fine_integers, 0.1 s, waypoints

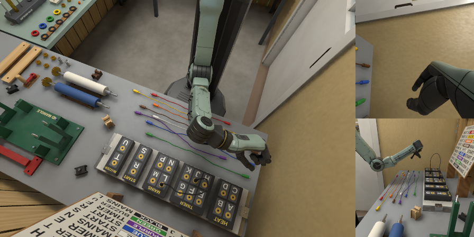R 537 448 193, 29 71 -65, -73 60 33, 11, tips 20 35 149, 21 77 150, 8 52 90, -14 48 79. Base. Camera 789 249 852, -36 -19 -91, -50 86 2
53734,44797,19303,-8742,22592,8164,1074,1977,3492,14904,2092,7747,15005,791,5206,8986,-1373,4849,7946,0,0,0

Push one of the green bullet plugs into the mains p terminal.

53510,45267,15043,-10325,21304,7898,1101,2017,3494,14812,2137,7721,15009,778,5219,8944,-1374,4826,7930,0,0,4
